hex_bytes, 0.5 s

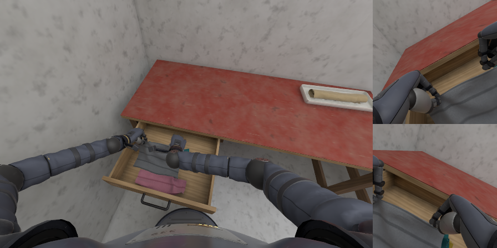R -74 732 381, -21 95 23, 25 -17 95, 0, tips 7 46 123, 18 44 123, 6 44 72, -10 40 64, -21 39 58. L -228 732 411, 24 96 11, -25 17 -95, 0, tips 15 -38 125, 16 -52 126, 6 -45 63, -10 -43 56, -22 -42 51. Base. Head 0 54. Camera 1505, 0 81 58, 100 0 0

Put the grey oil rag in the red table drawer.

7BB8277F881A7F7806CD77D66D17F481D91A8128008048178018037F37FD7FE7FB800800800800800800FFF800800800800800800800800800800800800800800800800800800800800
